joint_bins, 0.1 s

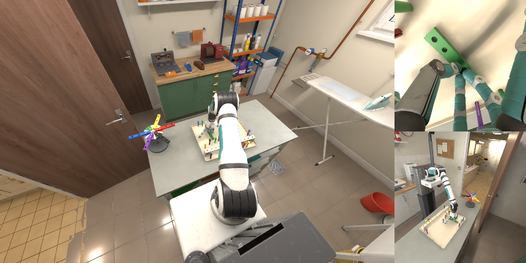R joints 22 65 76 0 39 -18, 639 -233 30, 0 0 -100, 100 -7 0, 6, tips 0 -10 146, 113 -37 129, 8 9 146, -7 9 146, -113 -37 129. Torso joints 842. Base. Camera 13 156 933, 58 -25 -78, -39 -92 0

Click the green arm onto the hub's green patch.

131 130 124 128 130 125 13 128 128 129 128 128 128 128 128 128 128 128 128 128 128 128 128 128 128 128
